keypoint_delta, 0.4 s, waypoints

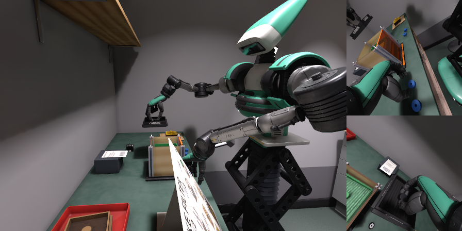R -97 224 973, 1 100 2, -100 1 -9, 18, tips 16 32 123, 23 65 125, 7 66 125, -10 42 56, -22 42 51. L 93 395 667, 0 100 0, 34 0 -94, 37, tips 15 -21 124, 24 -73 125, 6 -73 125, -10 -40 66, -21 -39 60. Base. Camera 450, 0 21 98, 100 0 0

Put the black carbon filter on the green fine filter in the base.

R560512360486501496515500499t501513496i499494499m500492497r500500500l500500500 L500500500502499495499499504t500500500i500500500m500500500r500500500l500500500 B500500500
